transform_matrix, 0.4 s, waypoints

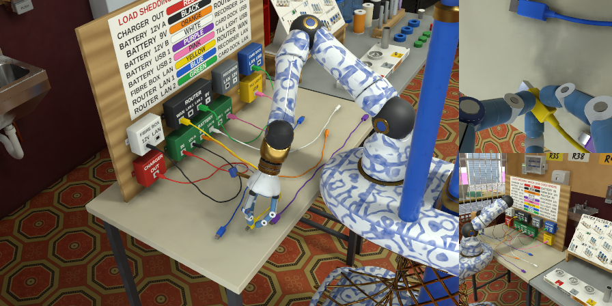R 288 347 46, 7 45 -89, -17 -88 -45, 8, tips 0 -9 144, 13 6 146, -13 6 146. Base. Camera -273 1089 975, 52 -61 -60, -80 -60 -8
matrix: 0.983 -0.167 0.071 0.288 -0.181 -0.876 0.447 0.347 -0.012 -0.452 -0.892 0.046; gripper: 0.008; thumb: 0.000 -0.009 0.144; index: 0.013 0.006 0.146; middle: -0.013 0.006 0.146
base: 0.000 0.000 0.000

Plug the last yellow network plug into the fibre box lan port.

matrix: 0.873 -0.432 0.225 0.312 -0.487 -0.764 0.423 0.338 -0.011 -0.479 -0.878 0.105; gripper: 0.000; thumb: 0.000 -0.005 0.142; index: -0.008 0.000 0.135; middle: 0.007 0.001 0.135
